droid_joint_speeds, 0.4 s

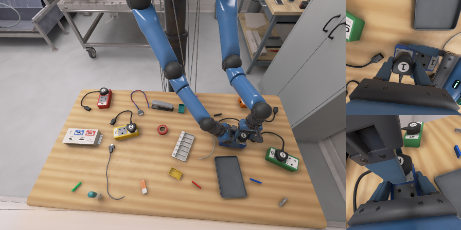R joints -22 44 31 55 -47 103, 675 164 894, 28 76 -59, 94 -35 0, 69. L joints -2 42 58 1 -97 162, 678 188 931, 5 -1 -100, -35 -94 -1, 54. Torso joints 716. Base. Camera 938 -231 1701, -52 9 -85, 21 98 -3

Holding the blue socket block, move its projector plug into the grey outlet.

[0.01, -0.18, 0.40, -0.10, -0.12, 0.20, 0.10, -0.01, -0.01, 0.14, -0.01, -0.14, 0.02, 0.53, 0.000, 0.000, 0.000, 0.000]
